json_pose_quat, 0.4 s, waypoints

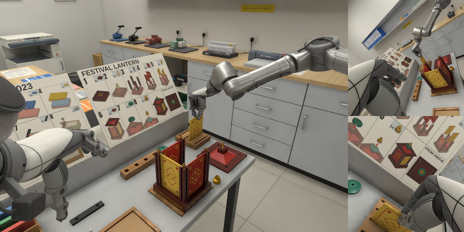R 740 -250 132, 0 0 -100, 100 0 0, 0, tips 18 46 134, 19 59 135, 7 47 77, -11 44 69. L 522 352 304, 17 -29 -94, -48 81 -34, 104, tips 9 10 133, 25 -112 135, 6 -113 135, -11 -113 131. Base. Camera 187 463 584, 63 -64 -45, -72 -69 -2
{"right": {"position": [0.740, -0.250, 0.132], "rotation": [0.001, -0.706, -0.708, 0.000], "gripper": 0.000, "thumb": [0.018, 0.046, 0.134], "index": [0.019, 0.059, 0.135], "middle": [0.007, 0.047, 0.077], "ring": [-0.011, 0.044, 0.069]}, "left": {"position": [0.522, 0.352, 0.304], "rotation": [0.045, -0.258, 0.951, -0.166], "gripper": 0.104, "thumb": [0.009, 0.010, 0.133], "index": [0.025, -0.112, 0.135], "middle": [0.006, -0.113, 0.135], "ring": [-0.011, -0.113, 0.131]}, "base": [0.000, 0.000, 0.000]}

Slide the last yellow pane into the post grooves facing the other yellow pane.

{"right": {"position": [0.740, -0.249, 0.178], "thumb": [0.021, 0.075, 0.119], "index": [0.024, 0.030, 0.120], "middle": [0.007, 0.047, 0.073], "ring": [-0.011, 0.044, 0.065]}}
